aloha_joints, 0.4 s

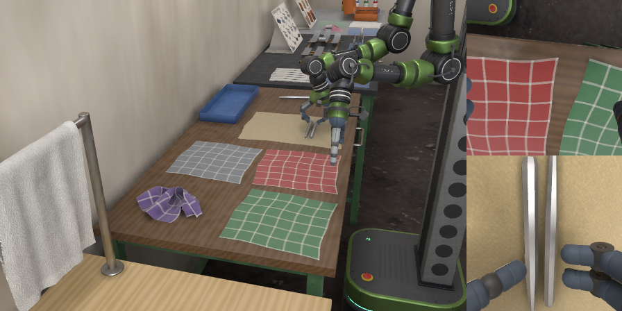R joints -30 7 76 10 -107 26, 429 -15 876, 24 0 -97, 97 10 24, 28, tips 0 -23 130, 12 22 131, -12 22 131. L joints 33 -17 117 -33 -78 -122, 310 440 983, 0 0 -100, 0 100 0, 126, tips 0 75 145, 12 -74 147, -12 -74 147. Torso joints 813. Base. Camera 252 1702 1585, 26 -86 -45, -96 -28 -3
[0.575, -0.291, 2.036, -0.583, -1.358, -2.137, 1.00, 0.000, 0.075, 0.145, 0.012, -0.074, 0.147, -0.012, -0.074, 0.147, -0.530, 0.126, 1.328, 0.175, -1.875, 0.459, 0.22, 0.000, -0.023, 0.130, 0.012, 0.022, 0.131, -0.012, 0.022, 0.131, 0.813, 0.000, 0.000, 0.000]

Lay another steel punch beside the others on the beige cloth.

[0.575, -0.291, 2.036, -0.583, -1.358, -2.137, 1.00, 0.000, 0.075, 0.145, 0.012, -0.074, 0.147, -0.012, -0.074, 0.147, -0.437, 0.096, 1.386, -0.085, -1.959, 0.031, 0.22, 0.000, -0.023, 0.130, 0.012, 0.022, 0.130, -0.012, 0.022, 0.130, 0.813, 0.000, 0.000, 0.000]
